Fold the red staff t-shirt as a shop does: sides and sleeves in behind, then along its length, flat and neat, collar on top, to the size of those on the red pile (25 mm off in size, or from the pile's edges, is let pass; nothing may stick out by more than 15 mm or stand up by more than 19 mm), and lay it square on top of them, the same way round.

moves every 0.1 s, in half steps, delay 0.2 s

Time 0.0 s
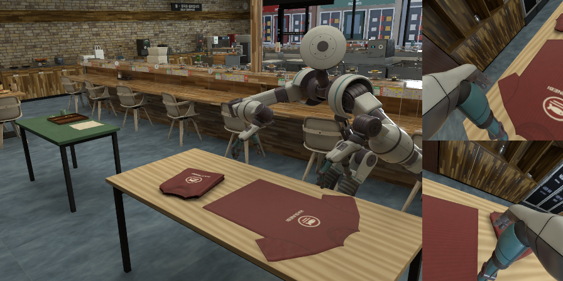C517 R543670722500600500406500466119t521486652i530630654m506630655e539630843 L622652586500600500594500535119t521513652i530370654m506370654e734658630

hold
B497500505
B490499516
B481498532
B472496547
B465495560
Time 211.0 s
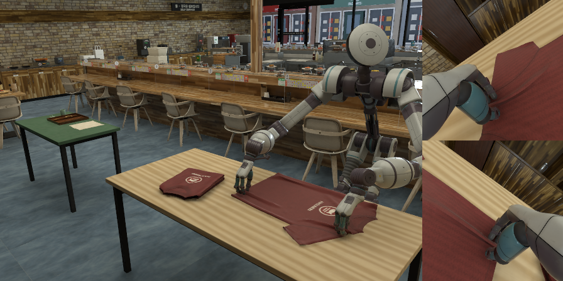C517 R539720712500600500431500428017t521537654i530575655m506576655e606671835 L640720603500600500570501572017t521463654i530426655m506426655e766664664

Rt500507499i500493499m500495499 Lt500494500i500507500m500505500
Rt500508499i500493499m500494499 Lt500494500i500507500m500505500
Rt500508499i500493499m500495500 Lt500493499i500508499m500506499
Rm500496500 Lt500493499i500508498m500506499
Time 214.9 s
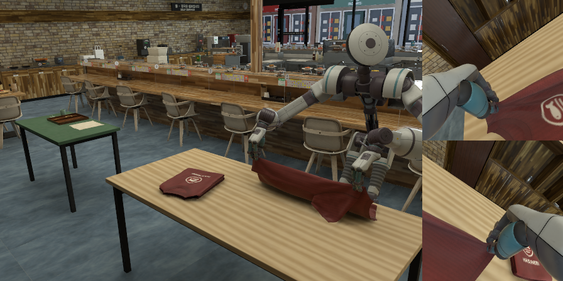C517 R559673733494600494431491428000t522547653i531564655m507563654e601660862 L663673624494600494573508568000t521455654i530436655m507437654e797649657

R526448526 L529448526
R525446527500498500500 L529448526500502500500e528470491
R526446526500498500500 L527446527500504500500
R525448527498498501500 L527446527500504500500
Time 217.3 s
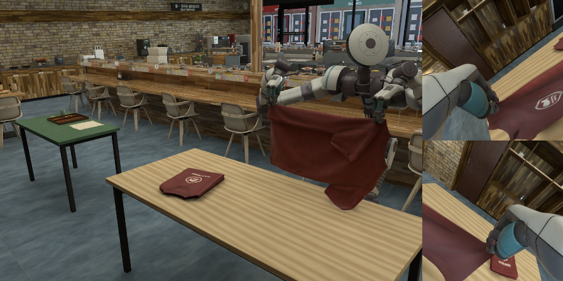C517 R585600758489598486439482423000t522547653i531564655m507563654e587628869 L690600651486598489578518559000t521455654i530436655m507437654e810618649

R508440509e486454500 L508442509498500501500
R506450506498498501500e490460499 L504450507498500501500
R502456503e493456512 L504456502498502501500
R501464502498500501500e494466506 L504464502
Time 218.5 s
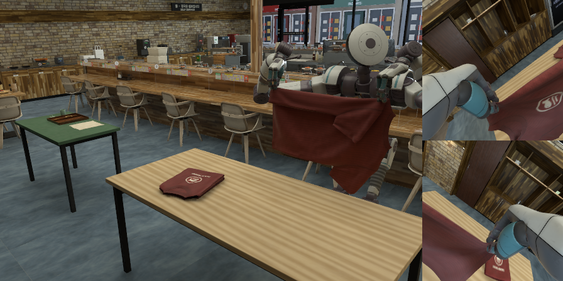C517 R587582760487598484440480423000t522547653i531564655m507563654e583612869 L692581653484598487579521558000t521455654i530436655m507437654e802611645

hold
hold
hold
hold
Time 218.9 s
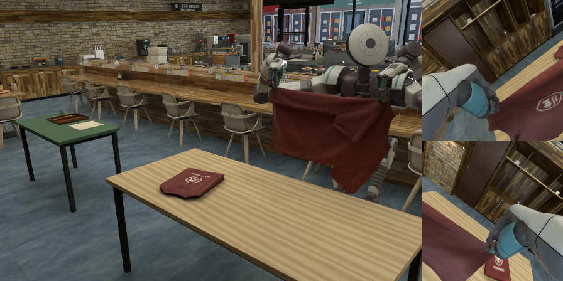C517 R587582760487598484440480423000t522547653i531564655m507563654e583612869 L692581653484598487579521558000t521455654i530436655m507437654e802611645

hold
hold
hold
hold
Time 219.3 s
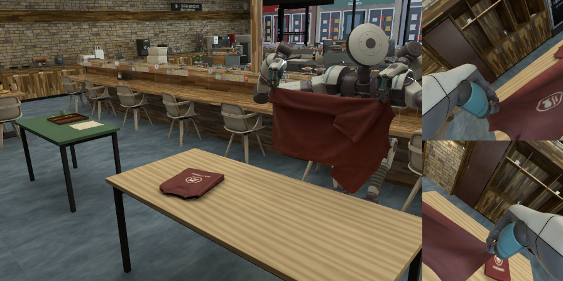C517 R587582760487598484440480423000t522547653i531564655m507563654e583612869 L692581653484598487579521558000t521455654i530436655m507437654e802611645

hold
hold
R499506498 L499506498
R496514498 L498514497
R494524494 L494522494502500499500
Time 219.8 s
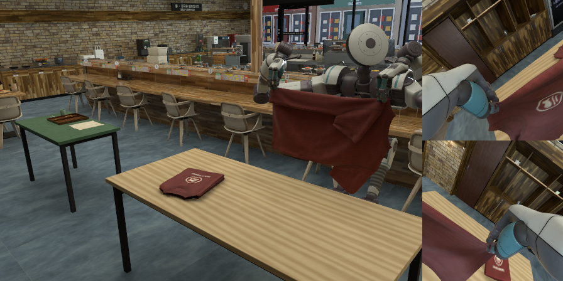C517 R587582760487598484440480423000t522547653i531564655m507563654e583612869 L692582653484598487579521558000t521455654i530436655m507437654e802611645

R493530493502502499500 L493528493502498499500
R488536489 L488536489502498499500
R485540484502502499500 L485540484502498499500
R478544476503504498500 L475544476502496496500
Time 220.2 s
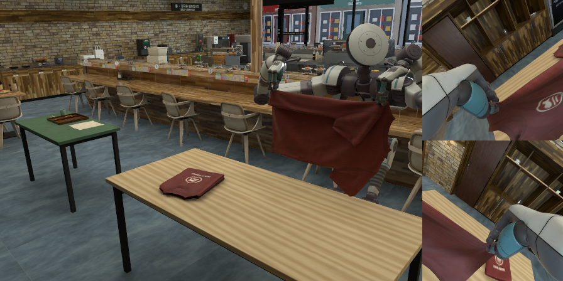C517 R585588758488598485439481423000t522547653i531564655m507563654e584615871 L691588651485598488578519559000t521455654i530436655m507437654e804614646

R470546469502504496500 L469546470502496496500
R462544463502504496500 L462544463502498496500
R458542461503502498500 L460542461502498496500
R460542461503502498500 L462542463503496498500
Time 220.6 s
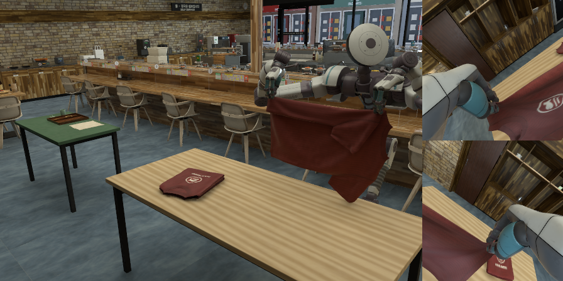C517 R580596753490599487437483424000t522547653i531564655m507563654e584619868 L686596646487599490577516561000t521455654i530436655m507437654e801618646

R464544464503504498500 L464544464502496496500
R465544465503504498500 L465544465501496497500
R467546467503502498500 L464544466502498499500
R465546468503502498500 L465546465503498498500
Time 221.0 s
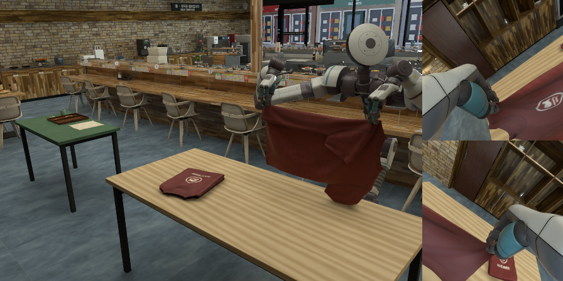C517 R572605745492599490435487425000t522547653i531564655m507563654e584624862 L677605638491599492576512563000t521455654i530436655m507437654e795622646

R467546467503502498500 L467546467502498496500
R465546465503502498500 L467546467502498496500
R465548465503502498500 L467546467502498496500e478512500
R465548468503504498500 L467546467502496496500
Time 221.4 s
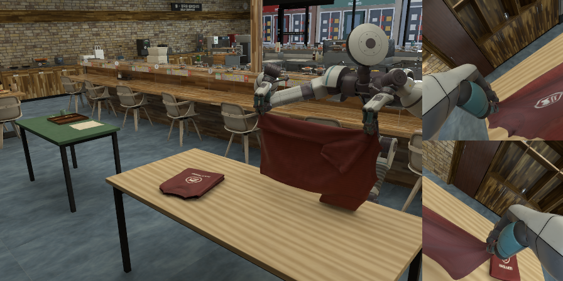C517 R565615738494600493434491426000t522547653i531564655m507563654e584628856 L670615631493600494576509565000t521455654i530436655m507437654e790627646

R467546467503504498500 L467546467
R467546467503502498500 L465546468502498499500
R467548467503502498500 L467548467503498498500
R468548469502502496500 L467548467502498496500
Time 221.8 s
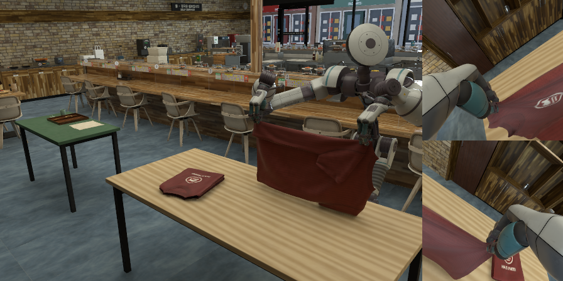C517 R556627730497600497432496427000t522547653i531564655m507563654e584632850 L662627623496600497575505566000t521455654i530436655m507437654e784630646

R468548469502502496500 L467548467502498496500
R468548469503502498500 L468548469502496496500
R468550469503502498500e501508473 L468550469503496498500
R468550469503504498500 L468548469503498498500
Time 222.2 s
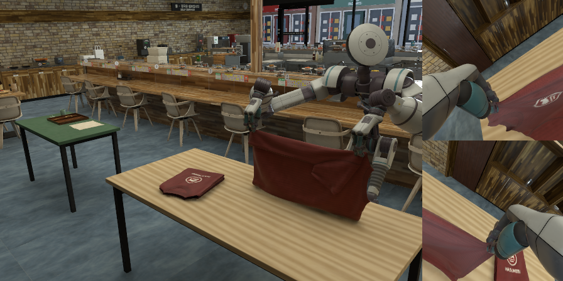C517 R550636724500600499431499428000t522547653i531564655m507563654e585635844 L655636617499600500574501568000t521455654i530436655m507437654e777633647

R468546469 L470548469502498496500
R471544471502502499500 L473546473501498497500
R475538476503502498500 L475538476501498497500
R481532481 L480530480
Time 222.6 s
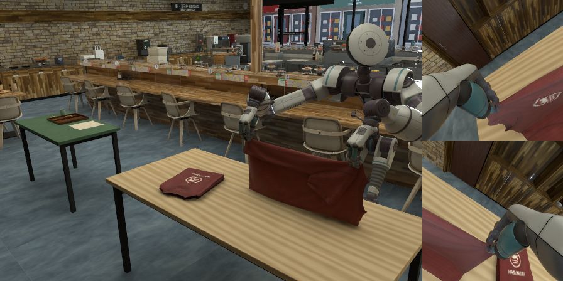C517 R543648717502600502429503429000t522547653i531564655m507563654e585637837 L648648609502600503572497569000t521455654i530436655m507438654e770636648

R483526485502502499500 L485526484502498499500
R488520489 L490520488
R492512491 L492512491
R495506496 L495506496
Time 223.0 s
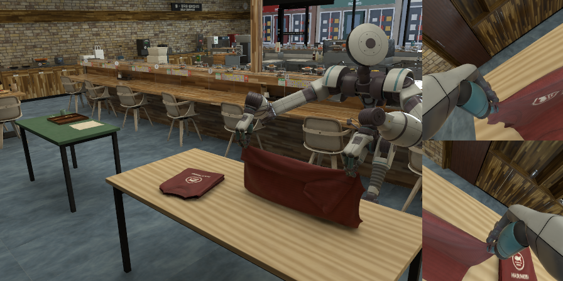C517 R539653713504600504429505430000t522547653i531564655m507563654e586639833 L645653606504600504571495570000t521455654i530436655m507438654e766638649

hold
hold
hold
hold
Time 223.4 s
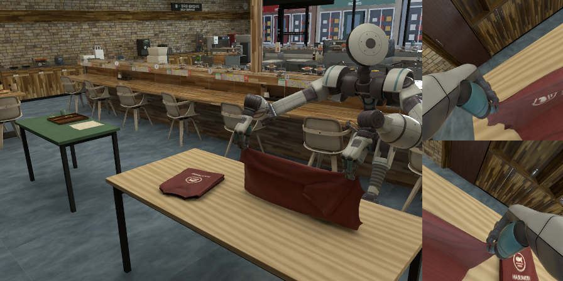C517 R539655712504600503429505430000t522547653i531564655m507563654e586639832 L644654605503600504571495570000t521455654i530436655m507438654e766638649

hold
L500500500
hold
hold
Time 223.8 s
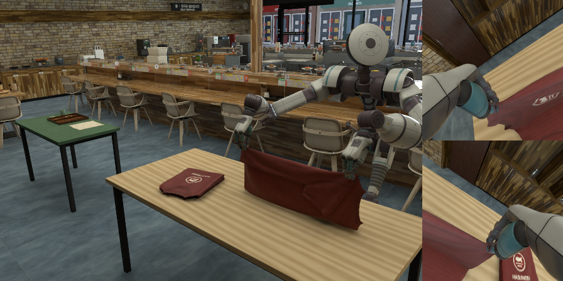C517 R539655712504600503429505430000t522547653i531564655m507563654e586639832 L644654605503600504571495570000t521455654i530436655m507438654e766638649

hold
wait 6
R501500502 L501500502 B501500500
R504500502 L504500502e505494497 B502500500
R505500504 L505500504 B503500500
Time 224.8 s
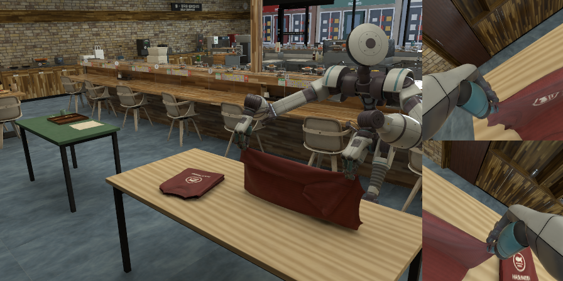C517 R539654713504600503429505430000t522547653i531564655m507563654e586639832 L644654605503600504571495570000t521455654i530436655m507438654e766638649

R506500506 L506500506 B504500500
R507500507 L507500507 B505500500
R508500509 L510500508 B506500500
R510500508 L511500510 B507500500
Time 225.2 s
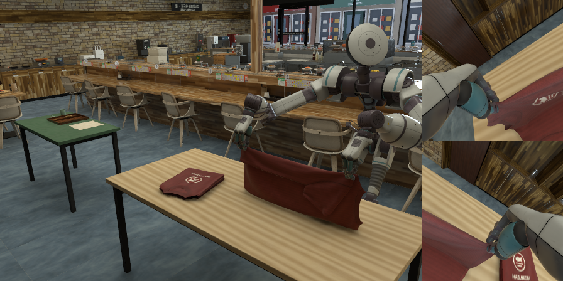C517 R539654713503600503429505430000t522547653i531564655m507563654e585640833 L644654605503600503571495570000t521455654i530436655m507438654e767638647

R511500510 L512500511 B508500500
R512500511 L514500510 B509500500
R513500513 L515500512 B510500500
R514500515 L514498515 B511500500
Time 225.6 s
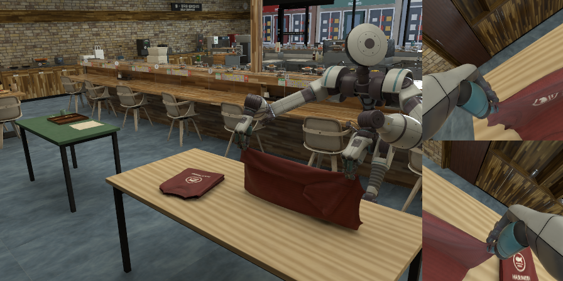C517 R539655712503600503429505430000t522547653i531564655m507563654e583640833 L644654605503600503571495570000t521455654i530436655m507438654e767638645

R515500516 L515500516 B511500499
R518500517 L518500517 B512500499
R519500519 L521500517 B513500500
R521500517 L521498517 B514500500
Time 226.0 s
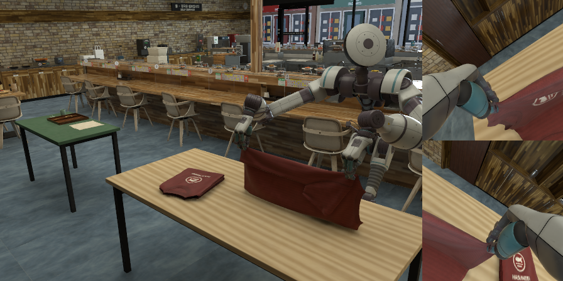C517 R539655713503600503429505430000t522547653i531564655m507563654e580641834 L644654605503600503572495570000t521455654i530436655m507438654e767639642

R519500519e499494524 L521500517 B514500500
R520500520 L522500519 B515500500
R521498522 L523500521 B516500500
R523500521 L522500524502500499500 B516500499
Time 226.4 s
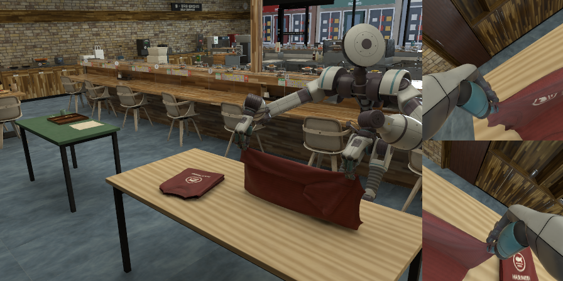C517 R539655712503600503429505430000t522547653i531564655m507563654e576640835 L644654605503600503571495570000t521455654i530436655m507438654e768639638

R523500521 L524500522 B516500499
R524500522 L524500522 B517500500
R524500522 L525500524e529494500 B517499500
R524500522 L525500524e529492500 B517499500
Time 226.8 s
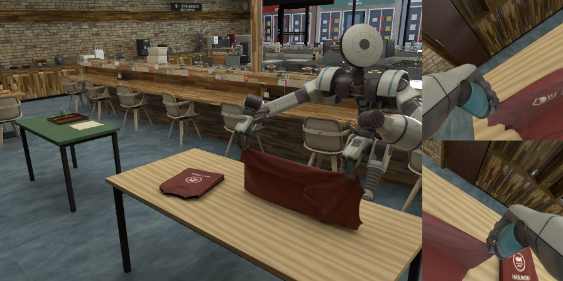C517 R539655712503600503428505430000t522547653i531564655m507563654e572641835 L644654605503600504571495570000t521455654i530436655m507438654e769640634

R525500524 L525500524 B517500500
R525498524 L525498524 B518500500
R526500521502498499500 L529500522 B518500500
R524500522 L526500521 B518500500
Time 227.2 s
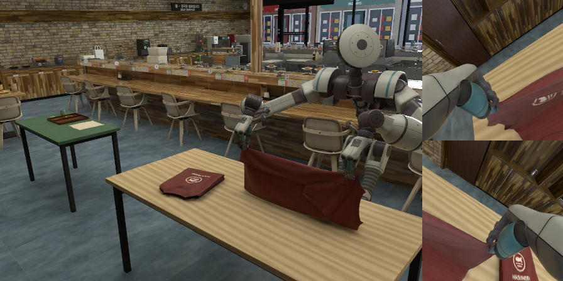C517 R539655712503600503428505430000t522547653i531564655m507563654e567641836 L644654605503600503572495570000t521455654i530436655m507438654e770639629

R524500525 L524500522 B517500499
R524500525 L525500524502498499500 B517500499
R524498522 L526498526 B517500500
R524500522 L525498524 B517500500
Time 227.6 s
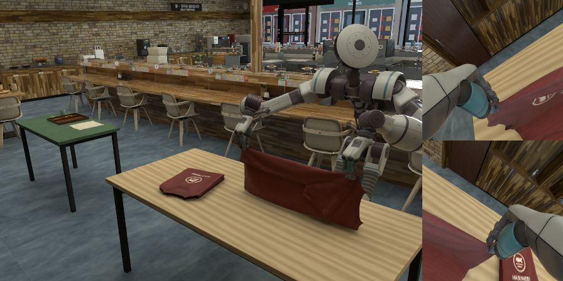C517 R539655712503600504429505430000t522547653i531564655m507563654e563640837 L644655605503600504572495570000t521455654i530436655m507438654e770638625

R523500521 L523502521 B517500500
R523500521 L523500521 B516500499
R521500522 L525498520 B516500500
R523500521 L523498521 B515500500
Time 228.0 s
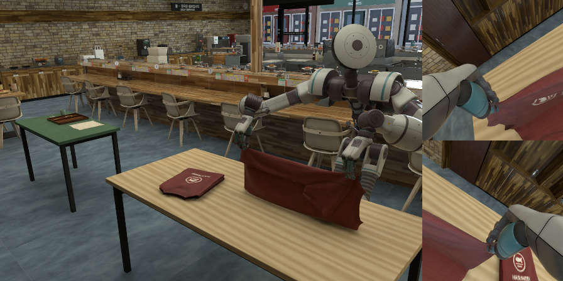C517 R538655712503600504429505430000t522547653i531564655m507563654e559639837 L644655605503600504571495570000t521455654i530436655m507438654e770637621

R522498519 L521500522 B515500500
R519500519 L519500519 B514500499
R518500517 L518500517 B513500500
R517500515e502486518 L518500517 B512500500
